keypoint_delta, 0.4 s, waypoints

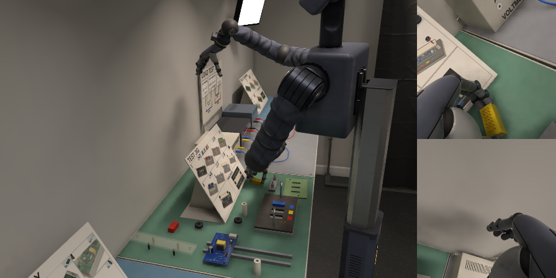R -12 311 1618, 0 100 0, -85 0 53, 96, tips 15 -12 123, 21 106 124, 4 106 125, -13 107 122, -28 104 102. L 192 799 1512, 0 100 0, 80 0 -60, 42, tips 15 -18 124, 24 -75 125, 7 -75 125, -10 -41 60, -21 -40 55. Base. Camera 822, -2 36 93, 100 5 0

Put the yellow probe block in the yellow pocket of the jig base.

R500501500t500500500 L500475500489500510512500492t503468491i498516496m499516495r500499497l500499498 B500500500
